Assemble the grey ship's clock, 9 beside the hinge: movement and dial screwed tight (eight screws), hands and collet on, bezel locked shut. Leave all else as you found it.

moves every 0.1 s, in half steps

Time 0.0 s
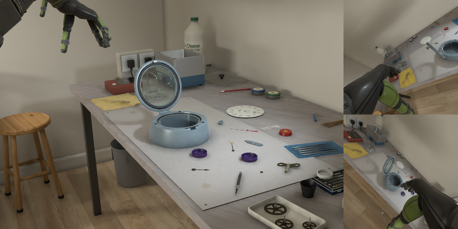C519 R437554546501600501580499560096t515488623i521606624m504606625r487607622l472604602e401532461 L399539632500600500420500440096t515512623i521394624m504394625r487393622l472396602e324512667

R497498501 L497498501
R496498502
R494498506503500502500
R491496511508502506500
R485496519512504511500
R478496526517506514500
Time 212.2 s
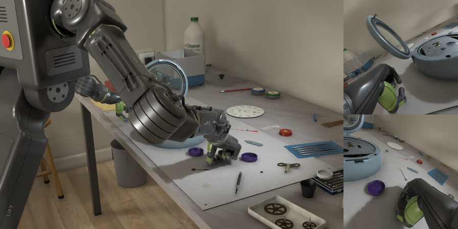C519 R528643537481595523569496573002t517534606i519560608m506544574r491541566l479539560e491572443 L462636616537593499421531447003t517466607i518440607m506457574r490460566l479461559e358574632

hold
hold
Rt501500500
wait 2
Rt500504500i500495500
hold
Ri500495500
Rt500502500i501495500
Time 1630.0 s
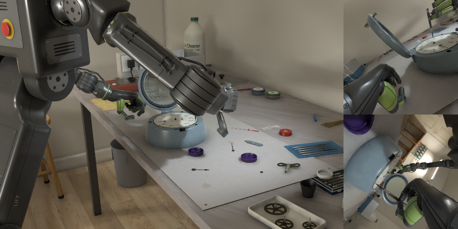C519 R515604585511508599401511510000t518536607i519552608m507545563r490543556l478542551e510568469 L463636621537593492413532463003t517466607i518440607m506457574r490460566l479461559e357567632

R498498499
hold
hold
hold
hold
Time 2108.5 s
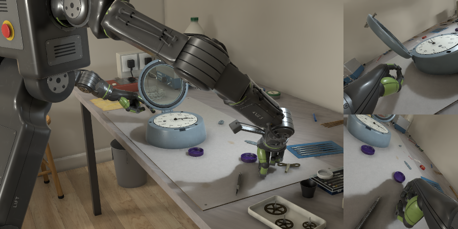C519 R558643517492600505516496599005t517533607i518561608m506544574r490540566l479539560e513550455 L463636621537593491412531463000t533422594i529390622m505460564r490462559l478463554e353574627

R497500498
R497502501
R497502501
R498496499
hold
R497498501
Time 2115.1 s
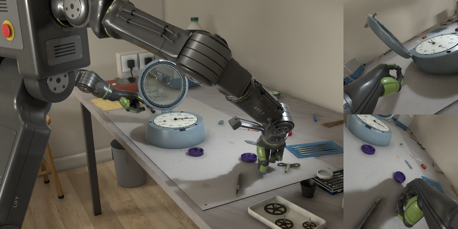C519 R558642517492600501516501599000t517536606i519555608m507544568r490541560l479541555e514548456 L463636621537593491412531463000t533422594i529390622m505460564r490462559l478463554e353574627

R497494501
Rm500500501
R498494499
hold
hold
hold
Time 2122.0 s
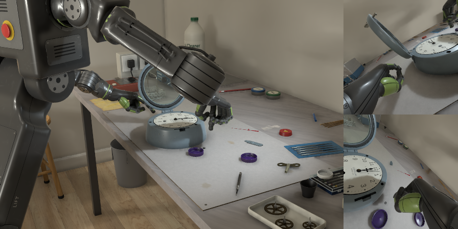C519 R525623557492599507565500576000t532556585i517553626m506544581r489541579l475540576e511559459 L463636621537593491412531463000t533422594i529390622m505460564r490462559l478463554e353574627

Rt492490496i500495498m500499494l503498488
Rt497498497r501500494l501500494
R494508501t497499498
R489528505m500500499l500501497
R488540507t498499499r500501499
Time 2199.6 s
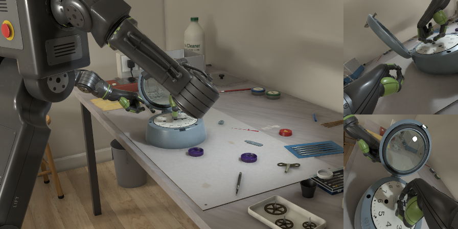C519 R500625588492600504516497599000t517536606i519554608m507545564r490543557l478541552e511576486 L463636621537593491412531463000t533422594i529390622m505460564r490462559l478463554e353574627

hold
hold
hold
hold
hold
hold
hold
hold
hold
R497500501
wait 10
R499498497
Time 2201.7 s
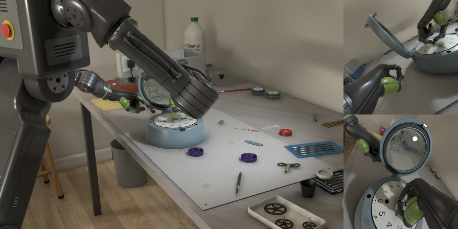C519 R499626588492600504516497599000t517536606i519554608m507545564r490543557l478541552e511576486 L463636621537593491412531463000t533422594i529390622m505460564r490462559l478463554e353574627

hold
hold
hold
hold
R497500501
hold
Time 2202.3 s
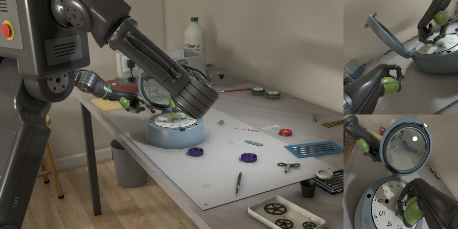C519 R499626588492600504516497599000t517536606i519554608m507545564r490543557l478541552e511576486 L463636621537593491412531463000t533422594i529390622m505460564r490462559l478463554e353574627

R498498499
hold
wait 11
R498500499
hold
hold
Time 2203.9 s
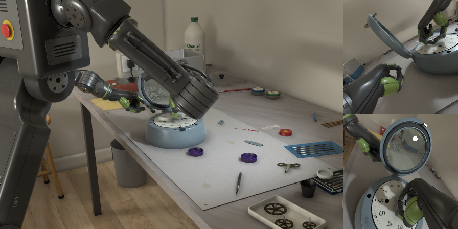C519 R499626588492600504516497599000t517536606i519554608m507545564r490543557l478541552e511576486 L463636621537593491412531463000t533422594i529390622m505460564r490462559l478463554e353574627

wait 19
R498500499
hold
hold
hold
hold
hold
hold
hold
hold
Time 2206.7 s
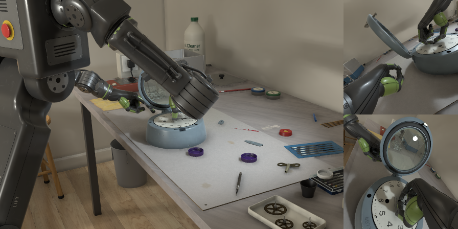C519 R499626588492600504516497599000t517536606i519554608m507545564r490543557l478541552e511576486 L463636621537593491412531463000t533422594i529390622m505460564r490462559l478463554e353574627

hold
Rt500502499i500498499
Rt501500500i500499500
Rt500498500i500502500
hold
hold
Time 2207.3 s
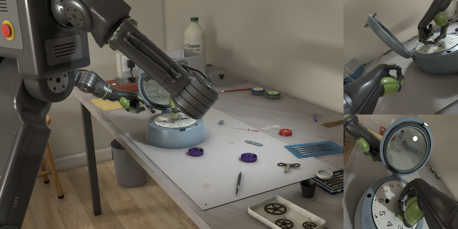C519 R499627588492600504516497599000t517534606i519555608m507545564r490543557l478541552e511576486 L463636621537593491412531463000t533422594i529390622m505460564r490462559l478463554e353574627

Rt500502500
Rt500502500i499503500m500499505r500500502l500500502
Rm500499507r500497504l500499503
Rm500499507r500499503
Rt500501500m500500502r500500503l500499502
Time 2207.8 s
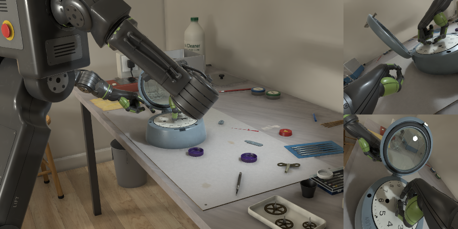C519 R499627588492600504516497599001t517535606i518559608m507543571r490542561l478540555e511576486 L463636621537593491412531463000t533422594i529390622m505460564r490462559l478463554e353574627

Rm500500501r500500502l500500502
Rr500500502
Rl501500502
Rr500499501
Rt500502499r500499501
Rl500499500
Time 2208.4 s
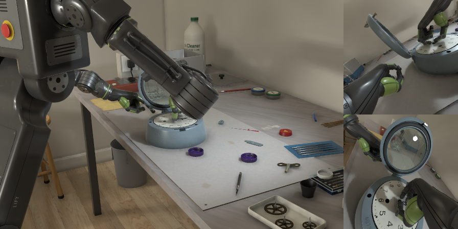C519 R499627587492600504516497599000t517536607i518559609m507543571r490541564l479540558e511576486 L463636621537593491412531463000t533422594i529390622m505460564r490462559l478463554e353574627

hold
hold
hold
hold
hold
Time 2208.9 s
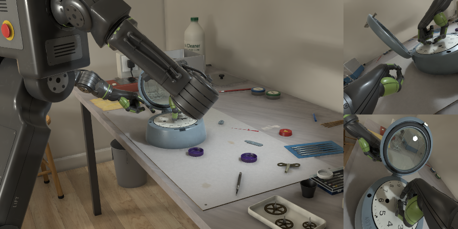C519 R499627587492600504516497599000t517536607i518559609m507543571r490541564l478539558e511576486 L463636621537593491412531463000t533422594i529390622m505460564r490462559l478463554e353574627

R497496501t500502499
R499494502
hold
hold
hold
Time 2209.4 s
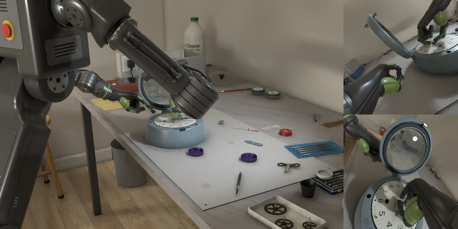C519 R499626588492600504516497599000t517536607i518559609m507543571r490541564l478539558e511576486 L463636621537593491412531463000t533422594i529390622m505460564r490462559l478463554e353574627

R498496499
hold
hold
Rt501502499
hold
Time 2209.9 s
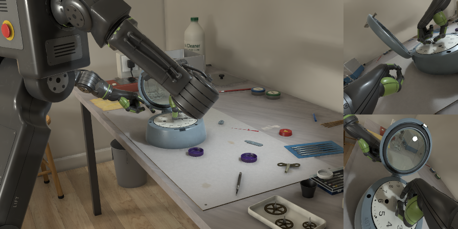C519 R499626588492600504516497599000t517536606i518559609m507543571r490541564l478539558e511576486 L463636621537593491412531463000t533422594i529390622m505460564r490462559l478463554e353574627

hold
hold
hold
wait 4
R497498498
hold
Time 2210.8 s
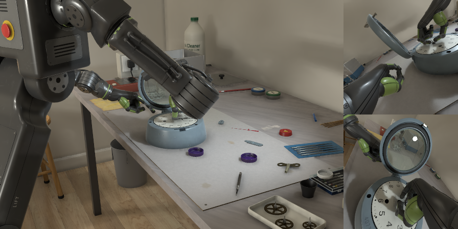C519 R499626588492600504516497599000t518536606i518559609m507543571r490541564l478539558e511576486 L463636621537593491412531463000t533422594i529390622m505460564r490462559l478463554e353574627

Rt500502499
Rt500501500i500499499m499500501r500500501l501500501
Rt500499501m499500502r500500502
Rm500500502l500500502
Rl500500501
hold
Rm500500501
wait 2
Rt500504500i501495500
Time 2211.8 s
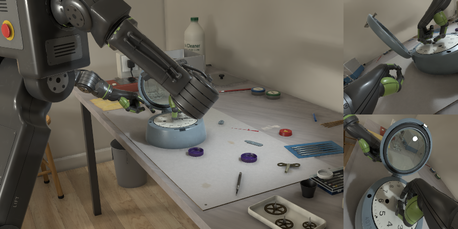C519 R499626587492600504516497599000t518537607i518558608m507543574r490541566l479539559e511576486 L463636621537593491412531463000t533422594i529390622m505460564r490462559l478463554e353574627

hold
Rt500504500i501495500
Rt500500499i500500499
R499500502t500501498i500500499m500500498r500500499l500500499
Rt500502498i500499499m500500497r500500497l500501498
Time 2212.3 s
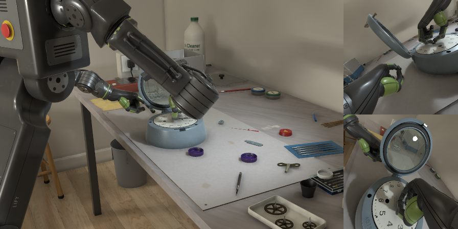C519 R499626587492600504516497599000t518538606i519553607m507543573r490541565l478539559e511576486 L463636621537593491412531463000t533422594i529390622m505460564r490462559l478463554e353574627

Ri500498500l501500498
Rm500500498r500500498l501500498
Rm500501498r500500498
Rl500501499
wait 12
R498496499t500502499i500502500m500500502r500500502l500499501
Rt500501500i499504501m500499504l500500502
Rt500499500r500500502l500500502
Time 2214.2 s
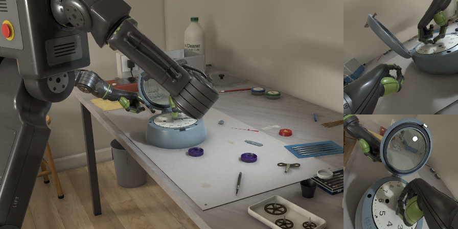C519 R499626587492600504516497599000t517538606i519555608m507543573r490541563l478540557e511576486 L463636621537593491412531463000t533422594i529390622m505460564r490462559l478463554e353574627

Rm500500502r500500502l500500502
Rm500500501r500500502
Rr500500502
hold
Rl501499501
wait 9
R500500500
hold
hold
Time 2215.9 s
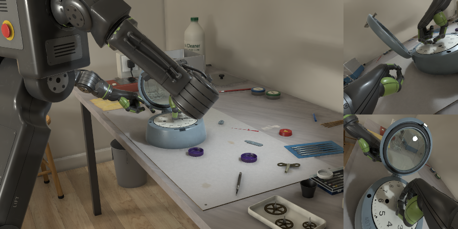C519 R499626588492600504516497599000t517537606i519556608m507543574r490541566l479539560e511576486 L463636621537593491412531463000t533422594i529390622m505460564r490462559l478463554e353574627

Rt500501500
hold
hold
hold
R498500499
hold
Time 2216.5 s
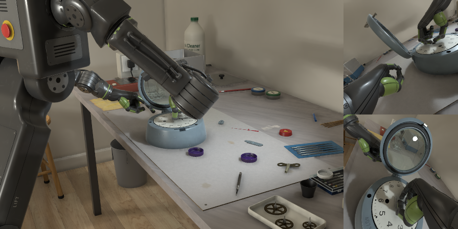C519 R499626587492600504516497599000t517538606i519556608m507543574r490541566l479539560e511576486 L463636621537593491412531463000t533422594i529390622m505460564r490462559l478463554e353574627

hold
hold
hold
hold
R498500499
R498502499t501500501
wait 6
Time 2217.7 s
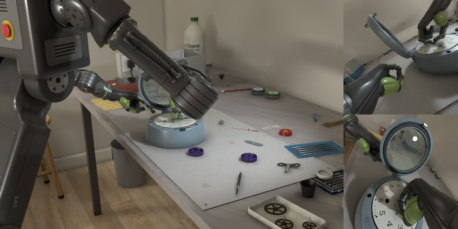C519 R499626587492600504516497599000t518538606i519556608m507543574r490541566l479539560e511576486 L463636621537593491412531463000t533422594i529390622m505460564r490462559l478463554e353574627

R498504499
hold
hold
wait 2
R497504498
Rt500499502
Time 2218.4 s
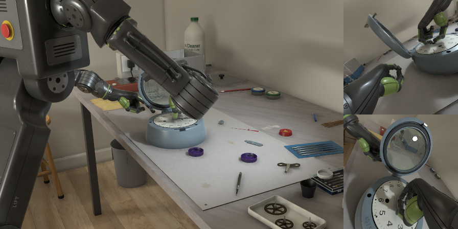C519 R499626587493600504516497599000t518538606i519556608m507543574r490541566l479539560e511576486 L463636621537593491412531463000t533422594i529390622m505460564r490462559l478463554e353574627

hold
hold
hold
R498506499
hold
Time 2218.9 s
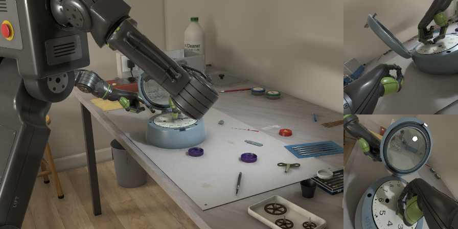C519 R499626587493600504516497599000t518539606i519556608m507543574r490541566l479539560e511576486 L463635621537593491412531463000t533422594i529390622m505460564r490462559l478463554e353574627

Rt500498503
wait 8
R497508498
hold
hold
R498510499
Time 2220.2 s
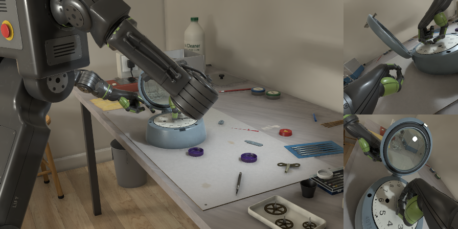C519 R499626587493600504516497599000t517539606i519556608m507543574r490541566l479539560e511576486 L463635621537593491412531463000t533422594i529390622m505460564r490462559l478463554e353574627

hold
Rt500497503
hold
hold
R498510496t500497503
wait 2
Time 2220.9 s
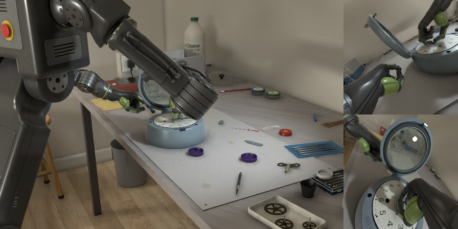C519 R499627587493600505516497599000t517538605i519556608m507543574r490541566l479539560e511576486 L463636621537593491412531463000t533422594i529390622m505460564r490462559l478463554e353574627

Rt500497503
hold
hold
hold
R498512496
hold
Rt500497503
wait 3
Rt500498501i500497498
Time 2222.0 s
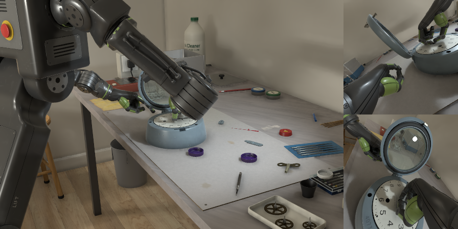C519 R499627587493600505516497599000t517539604i519556608m507543574r490541566l479539560e511576486 L463636621537593491412531463000t533422594i529390622m505460564r490462559l478463554e353574627

Rt501502500i501494497m500500497r500500497l500500498
Rt501506498i502492495l501500497
Rm500500497r500500497
Rm500500497r500500497l501500497
Rm500500497r500500497
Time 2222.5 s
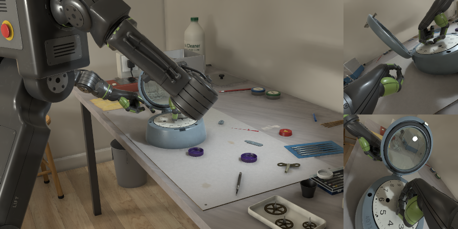C519 R499627587493600505516497599000t517539603i520555607m507543570r490540562l480539556e510576486 L463636621537593491412531463000t533422594i529390622m505460564r490462559l478463554e353574627

Rt501505499m500500497r500500497l500500498
Rm500500497r500500497l500500498
hold
Ri500493496m500500497r499501497l500501498
hold
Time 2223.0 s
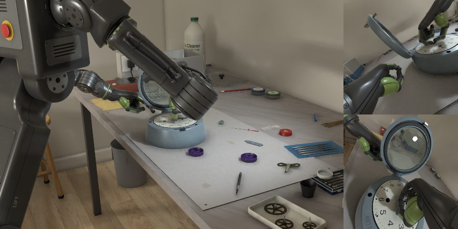C519 R499627587493600505516497599000t517539603i519555607m507543566r490540558l479539553e510576486 L463636621537593491412531463000t533422594i529390622m505460564r490462559l478463554e353574627

hold
Rm500501498r500501499l500501499
hold
R499506497
R498504499m500501500r500501499l500501499
R498502499
R498500499
R498498499
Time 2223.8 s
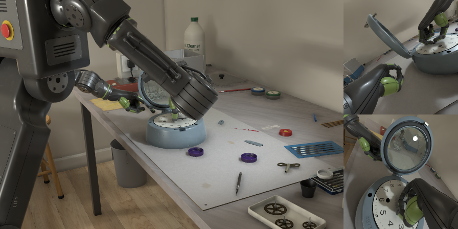C519 R499627587492600504516497599000t517539604i519555608m507545563r490542556l478542551e510576486 L463636621537593491412531463000t533422594i529390622m505460564r490462559l478463554e353574627

hold
R498496499t502504499i501494496r500501500
Ri501495497
R498492499t502501501i501496498
R498490499i500497498m500499501r500500501l501500501
